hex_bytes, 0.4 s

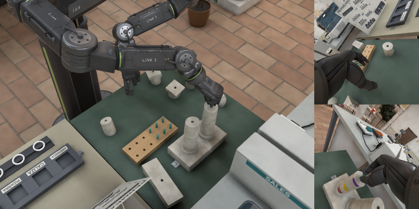R 176 852 707, 7 100 -3, 93 -7 -37, 0, tips 14 30 104, 14 46 106, 6 37 53, -8 36 47, -18 35 43. L -112 936 858, 0 100 0, -23 0 97, 59, tips 13 -4 104, 20 -75 106, 5 -75 106, -9 -34 55, -19 -34 49. Base. Camera 1067, 0 77 63, 100 0 0

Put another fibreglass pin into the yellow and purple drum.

7F8803811800800800FEF7FD7C98197FC83782280080080080080080080080080080080080080080080043D800800800800800800800800800800800800800800800800800800
